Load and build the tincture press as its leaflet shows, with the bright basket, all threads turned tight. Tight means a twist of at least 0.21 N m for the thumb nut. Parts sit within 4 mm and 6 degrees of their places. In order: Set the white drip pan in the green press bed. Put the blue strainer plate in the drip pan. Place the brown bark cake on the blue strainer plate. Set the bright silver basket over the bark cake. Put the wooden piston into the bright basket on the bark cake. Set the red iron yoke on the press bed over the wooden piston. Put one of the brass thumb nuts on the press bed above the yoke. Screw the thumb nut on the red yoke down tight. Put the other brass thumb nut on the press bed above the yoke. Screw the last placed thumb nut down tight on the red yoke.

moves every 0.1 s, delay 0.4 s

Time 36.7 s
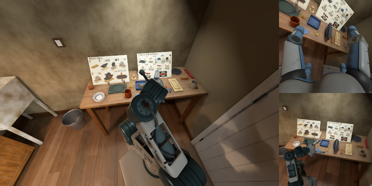C546 R522593352517561577597502477160t500407658i593500658m500593658r407500658e529585252

hold
B504500498
B513500494
B526500487
B539499481
B549499476
B555499475
B559499473
B560498472
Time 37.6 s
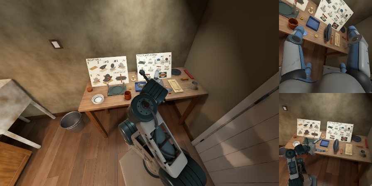C546 R522593353516561577597502478160t500407658i593500658m500593658r407500658e530585250

B558498473
R501500500 B553499477
B546499481
B536499483
B524499489
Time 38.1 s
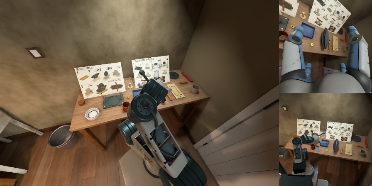C546 R522593352517561577597502477160t500407658i593500658m500593658r407500658e530585249

B510500497
R500499498
hold
hold
hold
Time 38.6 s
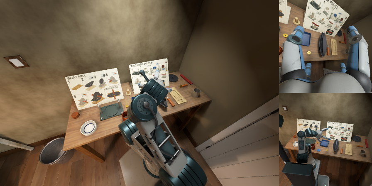C546 R522593352517562577597502477160t500407658i593500658m500593658r407500658e529585251

hold
hold
Re494502495
Re485504489
Re480505487
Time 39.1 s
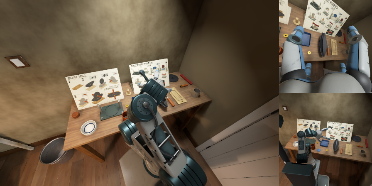C546 R522593352517561577597502477160t500407658i593500658m500593658r407500658e529585252

Rt500501500i499500500m500499500r501500500e479507488
R494503497499499499500t500512500i488500500m500488500r512500500
R484508491496497497500e484496488
R471512485493494496500t500511499i489500499m500489499r511500499e484489485
R462516481489492495500t500502501i497500501m500497501r503500501e490477488
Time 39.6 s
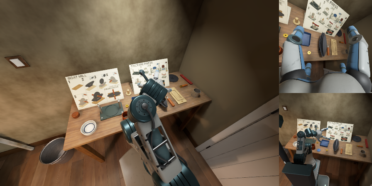C546 R522593352517561577597502477160t500407658i593500658m500593658r407500658e523586249

R457518479485489494500t500513502i481500503m500481503r519500503e496468495
R455519479482487494500t500505501i494500501m500494501r506500501
R455519480480485495500t500514501i479500501m500479501r521500501
R455520481478483496500t500495499i507500498m500507498r493500498
R454520482477480498500t500506499i492500499m500491499r508500499
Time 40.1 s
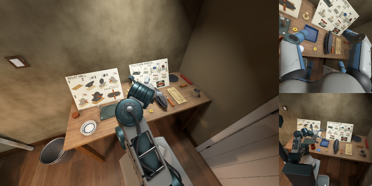C546 R509599346515570570599492487141t500420658i580500658m500580658r420500658e515581242

R453520484476477499500t500493498i511500498m500511498r489500498
R453519486479475500500i508500498m500508498r492500498
R453520487482472503500t500493499
R454520487487471504500
R456520488492471505500
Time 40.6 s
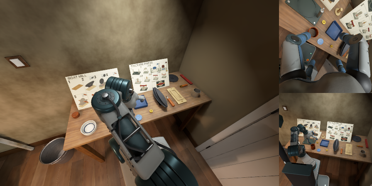C546 R484610334504591542596485522118t500430659i567500659m500567659r433500659e513565249

R454520488497471506500
R453520489501471506500
R450520492503473505500
R449520496505475503500
R449520500505477500500
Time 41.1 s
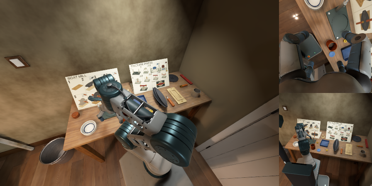C546 R458621327488598517573497568134t500423657i577500657m500576657r423500657e522562270

R449519503503479496500
R448520505501481493500
R448521506498483491500
R450523506496485490500
R454526506494487490500
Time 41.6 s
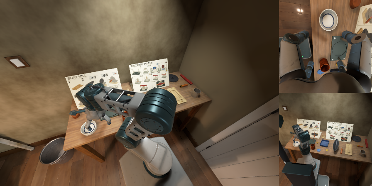C546 R432632324480597515535493593135t500423657i577500657m500577657r423500657e511553285

R464525505494490492500
R478522505495494495500
R490514503497497498500
R497506502
hold
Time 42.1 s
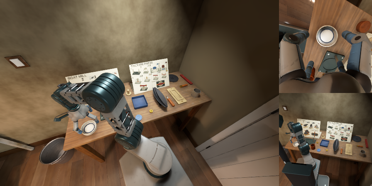C546 R407645326496600504506496600135t500423657i577500657m500577657r423500657e474549299

hold
hold
R499501500
R499509499
R498519498
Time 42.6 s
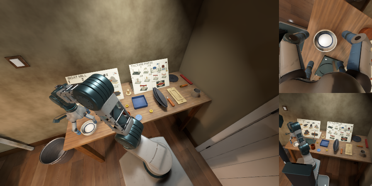C546 R402650327500600500502500600135t500423657i577500657m500577657r423500657e463553303

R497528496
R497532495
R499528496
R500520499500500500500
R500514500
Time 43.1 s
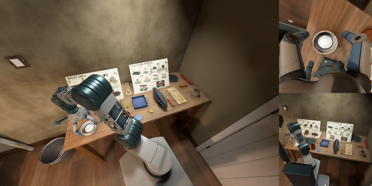C546 R402656326500600500502500600135t500423657i577500657m500577657r423500657e461554304

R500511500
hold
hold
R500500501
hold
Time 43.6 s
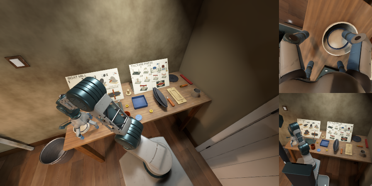C546 R401668325500600500502500600135t500423657i577500657m500577657r423500657e455558305

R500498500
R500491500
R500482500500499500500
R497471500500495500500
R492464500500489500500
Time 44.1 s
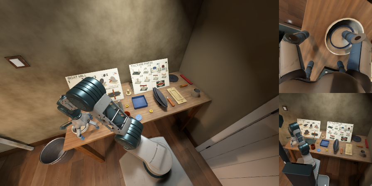C546 R401669325500600500502500600135t500423657i577500657m500577657r423500657e454558306

R480465501500480500500
R469471502500474500500
R467482502500477499500
R471491501500483499500
R480503501500490500500
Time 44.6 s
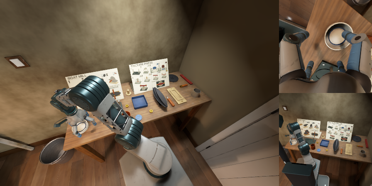C546 R398655325499600500491500600135t500423657i577500657m500577657r423500657e458556304

R488512501500495501500
R496510501
hold
hold
hold
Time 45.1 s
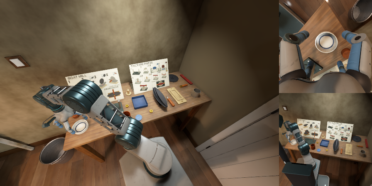C546 R385650326500600500460500592135t500423657i577500657m500577657r423500657e450561305

R500510501
R501520502
R502527504
R503529504
R502526503500500500500
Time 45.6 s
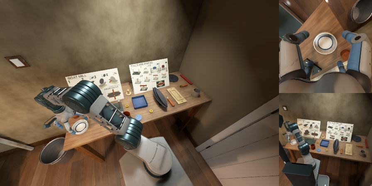C546 R384652326500600500459500591135t500423657i577500657m500577657r423500657e449562306

R501519501
R500514500
R500510499
R500506500
hold
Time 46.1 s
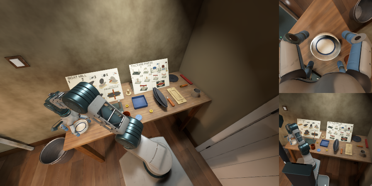C546 R385666327500600500459500591135t500423657i577500657m500577657r423500657e445565308

hold
hold
hold
hold
R501501501
R501503501500500499500
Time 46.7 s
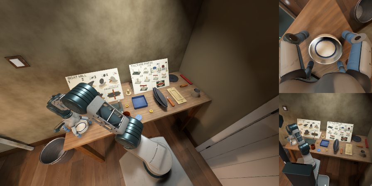C546 R385670327500600500459500591135t500423657i577500657m500577657r423500657e444567308

R501505501
R500505500
R500506500
R500506500
R500506500
R500505500
R500499500
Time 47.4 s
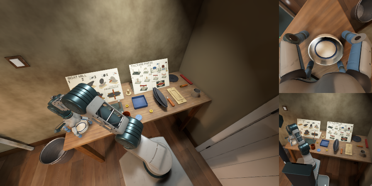C546 R385672328501600500459500591135t500423657i577500657m500577657r423500657e443568309

hold
hold
hold
R500500500
hold
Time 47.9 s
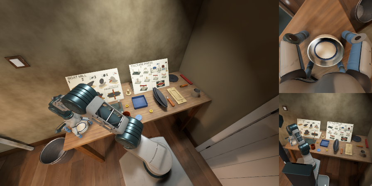C546 R385673328500600500459500591135t500423657i577500657m500577657r423500657e443568309

R500498499
R500495499
R500494500
hold
hold
R501500500
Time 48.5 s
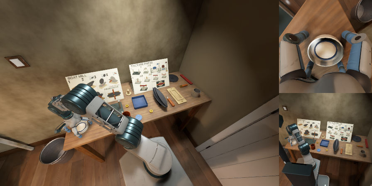C546 R385672327501600500459500591135t500423657i577500657m500577657r423500657e442568309

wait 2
Rt500505500i494500500m500494500r505500500
hold
Rt500505500r505500500
Rt500505500i494500500m500494500r505500500
Rt500505500i494500500m500494500r506500500
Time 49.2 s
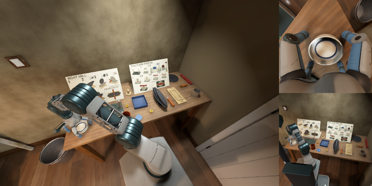C546 R385671327501600500459500591135t500423657i577500657m500577657r423500657e443568308

Rt500505500i494500500m500494500r506500500
Rt500505500i494500500m500494500r506500500
Rt500505500i494500500m500494500r506500500
Rt500505500i495500500m500499500r506500500
Rt500505500i495500500r505500500
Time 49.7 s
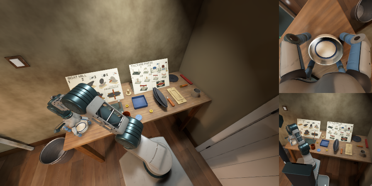C546 R385671327501600500459500591118t500431657i568500657m500568657r430500657e443568308

Rt500501500i498500500m500498500r502500500
Rt500504500i491500500m500491500r508500500
Rt500509499i485500499m500484499r515500499
Rt500511500i482500499m500482499r518500499
R500495500r518500499
R500488500500499500500
R500478500500498500500t500510499
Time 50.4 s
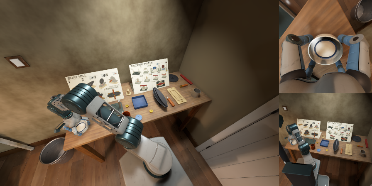C546 R385671327501600500459500591105t500438657i562500657m500562657r438500657e443568308

R500467500500496500500
R501458500500494500500
R501451500500492500500
R503451502500490500500
R507455505500490500500
R513462509500490500500
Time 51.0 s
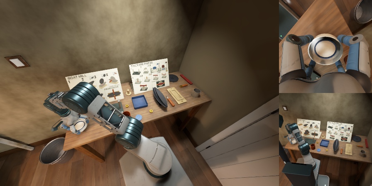C546 R385662327501600500456500590104t500439657i561500657m500562657r438500657e446565307

R519468513500489499500
R524474517500488499500
R529479521500487500500
R536485525500486500500
R540489528500484500500
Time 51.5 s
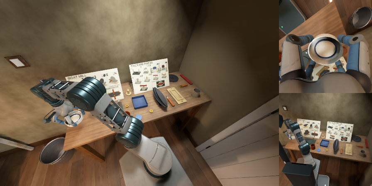C546 R388638329500600500441500581104t500439657i561500657m500562657r438500657e455558306

R542493530500484499500
R543494531500485499500
R544495531500487499500
R544496531500488500500
R542500530500490500500
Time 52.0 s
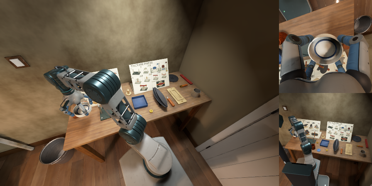C546 R405628341500600501422499563104t500439657i561500657m500562657r438500657e470553310

R540503528500492499500
R532507522500494499500
R520511514
R510510507500499499500i482499499r517499499
R503505503i482499499r517499499
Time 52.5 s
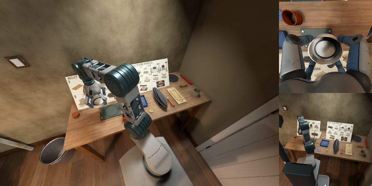C546 R428627358499600501410499543104t500439657i561500657m500562657r438500657e486550315

Ri483499499r517499499
R500500500501500500500i483499499r517499499
Ri483499499r517499499
Ri483499499r517499499
R500505500i482499498r517499499
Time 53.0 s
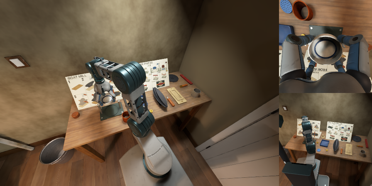C546 R438631365500600500407500537104t500439657i561500658m500562657r438500657e490549318

R500516500499500500500i482499498r517499499
R499528501i483498498r517498499
R500539501i483498499r517498499
R500544500i483498499r517498499
R500545499i483498499r518498499
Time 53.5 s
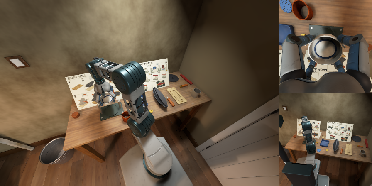C546 R438632365500600501407500537104t500439657i561500658m500562657r438500657e490549318

R500538500i483498498r517498499
R500528500i482498498r517498499
R500517500i482498498r517498499
Ri483498499r517498499
Ri483498498r517498498
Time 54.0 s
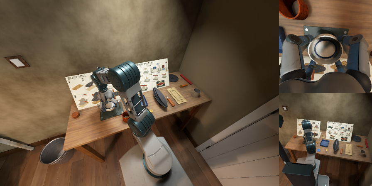C546 R438652365501600500407501537104t500439657i561500658m500562657r438500657e485552323

Ri483498498r517498498
Ri483498499r517498499
R501501500i483498499r517498499
R501503500i483498498r517498499
R501505500i482498498r517498499
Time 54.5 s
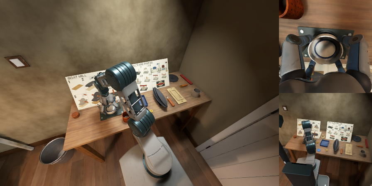C546 R437661365500600500407500537104t500439657i561500658m500562657r438500657e481554326

R500506500i482498498r517498499
R500505500i483498499r517498499
R500505500i483498499r517498499
R501505500i483498498r517498499
R501505499i483498498r517498499
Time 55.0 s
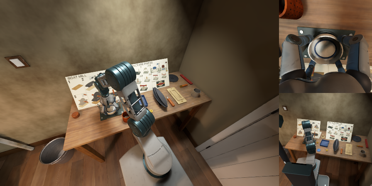C546 R438662365500600500407500537104t500439657i561500658m500562657r438500657e481554327

R501505499i483498498r517498499
R500506500i483497499r517497499
R500506500i483497499r517497499
R500505500i483497499r518497499
R500504500i483497498r517497499
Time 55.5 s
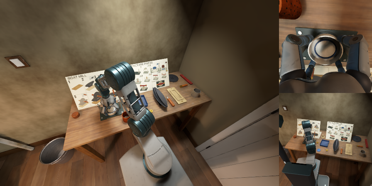C546 R438665365500600500407500537104t500439657i561500658m500562657r438500657e480555328

R500504500i483497498r517497499
R500499500i483497498r517497499
Ri483497499r517497499
R500500500i483497499r517497499
Ri483497499r517497499
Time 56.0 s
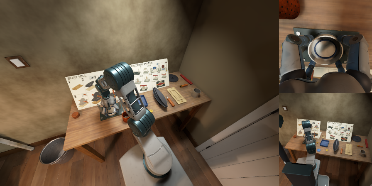C546 R438668365500600500407500537104t500439657i561500657m500562657r438500657e479555329

Ri483497499r517497499
Ri483497499m500484499r517497499
Rt500506500i490498500m500491500r510498500
Rt500501500i499500500m500499500r501500500
Rt500498500i502500500m500502500r498500500
Rt500496500i504500500m500504500r496500500
Rt500491500i509500500m500509500r491500500
Rt500491500i509500500r491500500
Rt500494500i506500500m500505500r495500500
Rt500498500
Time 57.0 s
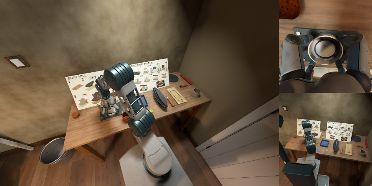C546 R438667365500600500407500537108t500437657i563500658m500564657r436500657e479555328

R500497500
R500489500
R500482500
R500479500
R500483500
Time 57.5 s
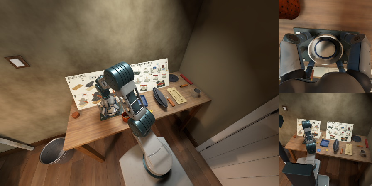C546 R438667365500600500407500537124t500428657i571500658m500571658r429500658e479555329

R500491500
hold
hold
R501487500504501503500t500505500i496500500m500496500r504500500
R501473499508502507500t500512500i489500500m500488500r512500500
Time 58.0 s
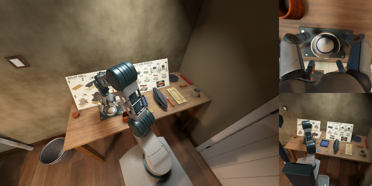C546 R438659365500600500407500537124t500428657i571500658m500571658r429500658e482553326

R505464497510502510500t500512500i489500500
R508464497510503510500t500512500i489500500m500488500r511500500
R515468496508504508500t500512500i489500500m500488500r512500500
R522474494506503506500t500512500i488500500m500488500r512500500
R530483491504504504500t500512500i488500500m500488500r512500500
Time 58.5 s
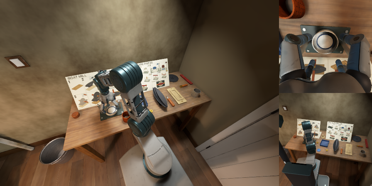C546 R438651365494599508408491538109t500436657i565500658m500565658r435500658e487551321

R537490489503505502500t500505500i489500500m500494500r510500500
R543498488501506500500t500505500i494500500m500495500r506500500
R545504488499507499500t500501500i498500500r502500500
R537506490498506499500t500507499i492500498m500490498r508500498
R526505493498504498500t500501500i498500500m500499500r502500500
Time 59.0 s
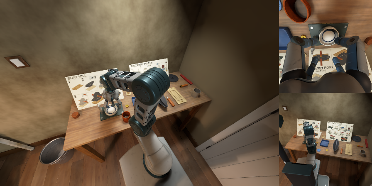C546 R449638362482596521413474542074t500454657i549500658m500548658r452500658e509548305

R519505495498503498500i499500500m500499500e519502504
R518505496499503498500e531499519
R521504495499503499500e534498522
R528507493497504498500e534497520
R538512489494506496500e533495517
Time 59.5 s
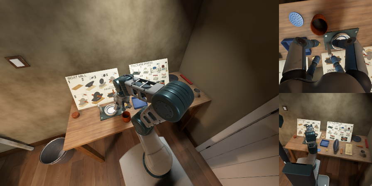C546 R468639357485596522417476551063t500459657i541500657m500541657r459500657e524552293

R543518489492506495500e524493512
R540523489491505495500e512492509
R531529491490504495500e498492511
R525534494490503496500e486493517
R516533497492503497500e481495521
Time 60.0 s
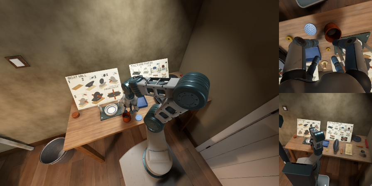C546 R484644352492598517421483559065t500458657i542500658m500542657r458500658e541551303

R508528498494502498500e481499521
R503519499
R501508500
R501501500500500500500
hold
